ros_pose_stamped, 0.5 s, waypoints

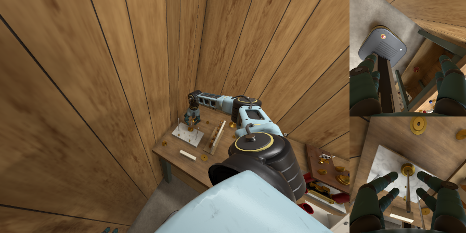R 459 -533 874, 0 0 -100, -71 -71 0, 34, tips 18 -25 131, 19 25 131, -19 25 131, -19 -25 131. L 240 171 837, 11 -37 -92, 67 -65 34, 112, tips 19 66 131, 19 -66 131, -19 -66 131, -19 66 131. Base. Head -42 45. Camera 113 -56 1503, 53 -47 -71, -67 -74 0
right_pose: {position: {x: 0.4586, y: -0.5328, z: 0.8742}, orientation: {x: 0.923, y: -0.384, z: 0.002, w: 0.002}}
right_gripper: {position: 0.0339}
right_thumb: {thumb_x: 0.0184, thumb_y: -0.0252, thumb_z: 0.1308}
right_index: {index_x: 0.0186, index_y: 0.0248, index_z: 0.1308}
right_middle: {middle_x: -0.0186, middle_y: 0.0250, middle_z: 0.1307}
right_ring: {ring_x: -0.0186, ring_y: -0.0253, ring_z: 0.1310}
left_pose: {position: {x: 0.2396, y: 0.1711, z: 0.8368}, orientation: {x: 0.909, y: 0.366, z: -0.020, w: 0.198}}
left_gripper: {position: 0.1117}
left_thumb: {thumb_x: 0.0186, thumb_y: 0.0661, thumb_z: 0.1311}
left_index: {index_x: 0.0186, index_y: -0.0661, index_z: 0.1310}
left_middle: {middle_x: -0.0186, middle_y: -0.0661, middle_z: 0.1310}
left_ring: {ring_x: -0.0186, ring_y: 0.0661, ring_z: 0.1310}
base: {forward: 0.0000, left: 0.0000, turn_left: 0.000}
head: {pan: -0.731, tilt: 0.784}

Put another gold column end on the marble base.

right_pose: {position: {x: 0.4730, y: -0.5384, z: 0.9688}, orientation: {x: 0.923, y: -0.384, z: 0.001, w: 0.001}}
right_thumb: {thumb_x: 0.0192, thumb_y: -0.0254, thumb_z: 0.1316}
right_index: {index_x: 0.0186, index_y: 0.0251, index_z: 0.1304}
right_middle: {middle_x: -0.0186, middle_y: 0.0251, middle_z: 0.1307}
right_ring: {ring_x: -0.0186, ring_y: -0.0256, ring_z: 0.1307}
left_pose: {position: {x: 0.2394, y: 0.1712, z: 0.8369}, orientation: {x: 0.909, y: 0.366, z: -0.020, w: 0.198}}
